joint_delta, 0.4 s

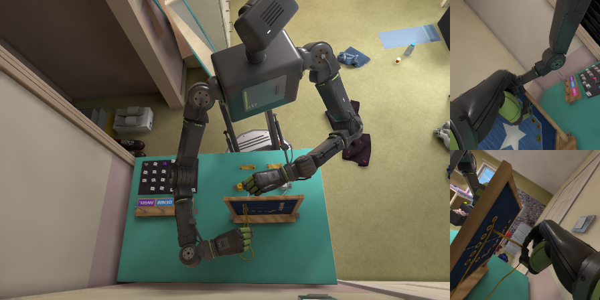R joints 45 35 -19 59 124 -94 -77, 518 -214 243, -3 74 -67, 6 67 74, 0, tips 17 37 107, 19 52 109, 6 45 63, -10 43 56, -22 42 51. L joints 44 16 -58 106 86 -35 -39, 373 -173 253, 6 -71 -70, 5 70 -71, 6, tips 18 -32 107, 18 -62 108, 7 -43 74, -10 -40 66, -21 -39 59. Torso joints 438. Base. Camera 636 -207 1206, -42 0 -91, 30 94 -14

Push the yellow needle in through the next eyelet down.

R479505502542511484510500t502511495i503488490m500500500r500500500l500500500 L500500500500501500499501t500500500i500500500m500500500r500500500l500500499 B500500500
